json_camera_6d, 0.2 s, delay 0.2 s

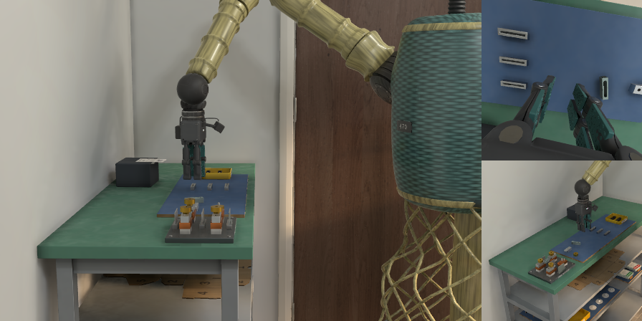R -130 32 1823, 1 99 17, -17 17 -97, 34. Camera 394, 0 -99 -16
{"arm": {"position": [-0.130, 0.032, 1.823], "rotation": [0.985, 0.021, -0.170, -0.171, 0.168, -0.971], "gripper": 0.034}}

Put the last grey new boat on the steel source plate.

{"arm": {"position": [-0.137, 0.054, 1.737], "rotation": [0.969, -0.047, 0.243, 0.247, 0.155, -0.956], "gripper": 0.034}}
